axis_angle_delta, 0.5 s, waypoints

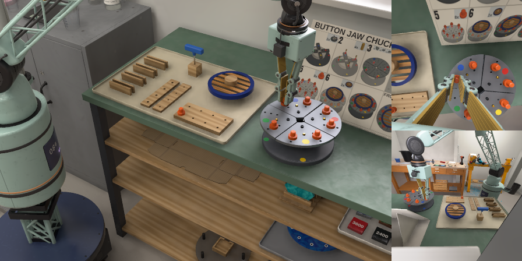R 958 5 128, 0 0 -100, 70 -71 0, 14. Base. Camera 778 -1314 1025, -7 78 -62, 100 6 -4

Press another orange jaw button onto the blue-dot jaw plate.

gripper: 2.4
base: 0.0 0.0 0.0
